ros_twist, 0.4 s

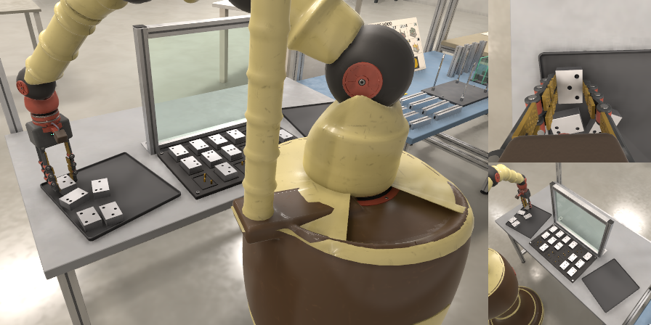R 527 556 36, 0 0 -100, 47 -88 0, 41. Base. Camera -433 364 648, 80 -28 -54, -31 -95 4

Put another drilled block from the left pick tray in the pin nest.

twist: {linear: {x: 0.001, y: 0.001, z: 0.053}, angular: {x: 0.00, y: 0.00, z: 0.00}}
gripper: {position: 0.031}
cmd_vel: {linear: {x: 0.000, y: 0.000}, angular: {z: 0.000}}
